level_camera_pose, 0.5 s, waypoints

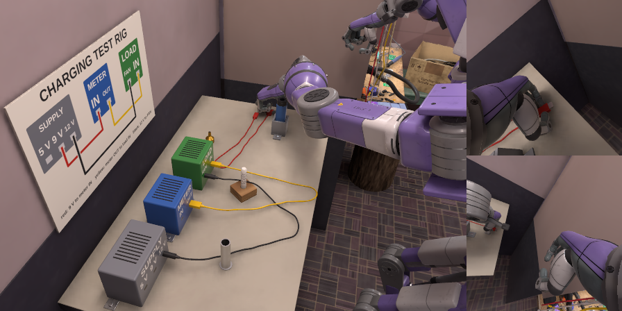R 387 539 1164, 0 100 0, -69 0 72, 9, tips 18 30 106, 18 64 108, 6 43 74, -10 40 66. L 121 736 1107, 0 100 0, 89 0 -46, 5, tips 18 -32 106, 18 -60 107, 6 -44 70, -10 -40 62. Base. Camera 732, 0 64 77, 100 0 0
R597635541500600500431500572009t500500500i500500500m500500500r500500500 L530684527500600500589500454005t500500500i500500500m500500500r500500500 B500500500

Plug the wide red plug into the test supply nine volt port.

Rr500500499 L532683527500600500589500455000t500495497i501506498m500500495r500499496
